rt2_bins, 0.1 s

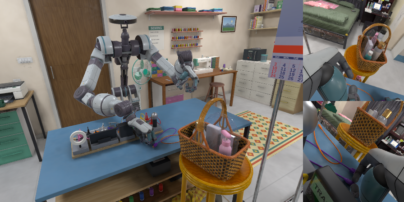R 885 -183 4, 17 8 -98, 89 41 19, 0, tips 24 43 133, 28 69 136, 9 54 83. L 856 73 271, 12 -66 -75, -89 -41 22, 9, tips 24 -37 133, 26 -79 135, 9 -54 93. Base. Camera 1637 -511 576, -84 40 -35, 45 89 -4

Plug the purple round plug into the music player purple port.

0 128 128 128 128 128 128 255 128 128 128 128 128 128 128 128 128 128 128 128 128 128 128 234 128 128 128 128 128 128 128 128 128 128 128 128
